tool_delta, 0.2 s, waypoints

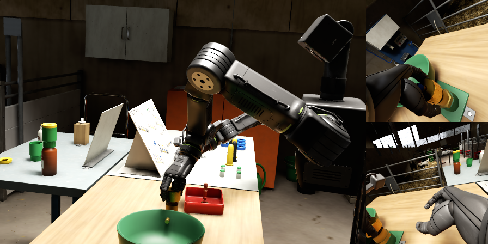R 24 378 1302, -28 57 -77, -94 0 35, 19, tips 13 17 105, 13 62 106, 5 37 62, -9 34 55, -18 33 50. L -2 423 1120, 0 100 1, 60 -1 80, 52, tips 12 -7 105, 20 -72 105, 5 -72 105, -8 -34 55, -18 -33 50. Base. Camera 1339, 1 18 98, 100 -6 0

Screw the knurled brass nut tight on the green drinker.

R501500501500500500499t500500500i500500500m500500500l500500500 L501500499501500436489t500496500i500507500m500507500r500500499l500500500 B500500500
